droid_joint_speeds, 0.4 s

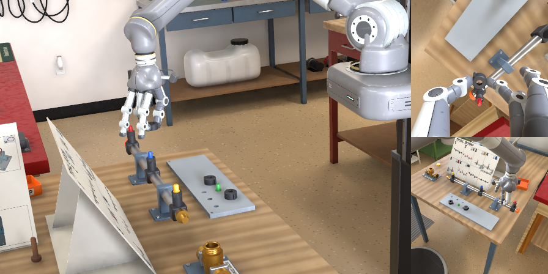R joints 54 54 27 79 -45 63 -83, 583 -385 147, 0 0 -100, 69 73 0, 27, tips 0 -26 176, 30 94 176, 0 24 178, -30 100 175. Torso joints 908. Base. Camera 786 1535 735, -17 -93 -32, -98 21 -7

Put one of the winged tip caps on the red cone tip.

[0.24, 0.49, 0.78, -0.63, -0.96, 0.68, -1.67, 0.92, 0.000, 0.000, 0.000, 0.000, 0.000, 0.000, 0.000, 0.000, 0.000, 0.000, -0.002, 0.000, 0.003, 0.000, 0.000, 0.000]
